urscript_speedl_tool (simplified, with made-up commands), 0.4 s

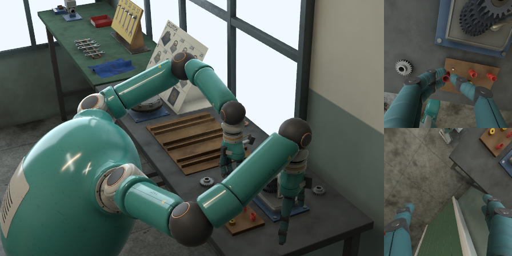R 203 845 1061, 0 100 1, 37 -1 93, 126, tips 0 -75 146, 12 74 147, -12 74 147. L 92 986 1438, 0 100 0, 55 0 -84, 6, tips 0 12 146, 12 -11 146, -12 -13 147. Base. Camera 1070, -2 49 87, 100 4 0

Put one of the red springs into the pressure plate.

right: speedl(in_tool([0.000, 0.000, 0.000, 0.00, 0.00, 0.00]), a=5)
right: rq_move(0)
right: set_thumb([0.000, 0.000, 0.000])
right: set_index([0.000, 0.000, 0.000])
right: set_middle([0.000, 0.000, 0.000])
left: speedl(in_tool([0.029, -0.189, -0.128, -0.02, 0.01, 0.06]), a=5)
left: rq_move(255)
left: set_thumb([0.000, -0.003, -0.002])
left: set_index([0.000, 0.000, 0.000])
left: set_middle([0.000, 0.003, -0.001])
set_base([0.000, 0.000, 0.000])
